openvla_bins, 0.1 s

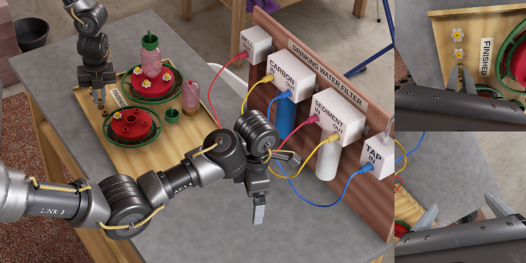R 121 152 1486, 0 71 70, 18 69 -70, 110. L -298 -100 2015, 0 71 70, 99 -12 12, 11. Camera 1388, 0 -71 -70

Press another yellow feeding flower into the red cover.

128 128 128 128 128 128 255 131 124 116 128 129 129 1
